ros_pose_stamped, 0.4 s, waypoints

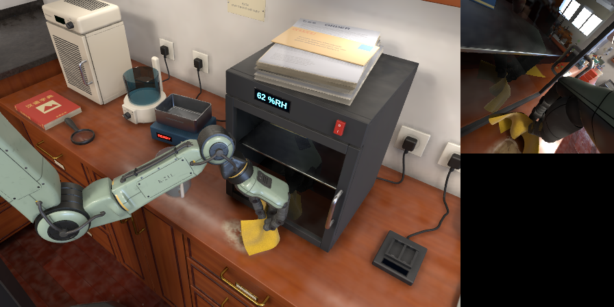R 633 78 100, 0 0 -100, 96 -29 0, 0, tips 19 44 149, 28 60 150, 5 60 151, -16 58 146. Camera 468 -492 805, 9 76 -65, 99 -12 0
pose: {position: {x: 0.6329, y: 0.0781, z: 0.1000}, orientation: {x: 0.803, y: 0.596, z: 0.002, w: 0.001}}
gripper: {position: 0.0000}
thumb: {thumb_x: 0.0192, thumb_y: 0.0440, thumb_z: 0.1494}
index: {index_x: 0.0281, index_y: 0.0601, index_z: 0.1501}
middle: {middle_x: 0.0047, middle_y: 0.0597, middle_z: 0.1508}
ring: {ring_x: -0.0158, ring_y: 0.0584, ring_z: 0.1456}

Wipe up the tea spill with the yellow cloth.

pose: {position: {x: 0.6329, y: 0.0780, z: 0.0600}, orientation: {x: 0.801, y: 0.599, z: 0.001, w: 0.001}}
gripper: {position: 0.0010}
thumb: {thumb_x: 0.0213, thumb_y: 0.0669, thumb_z: 0.1412}
index: {index_x: 0.0265, index_y: 0.0480, index_z: 0.1451}
middle: {middle_x: 0.0062, middle_y: 0.0524, middle_z: 0.1465}
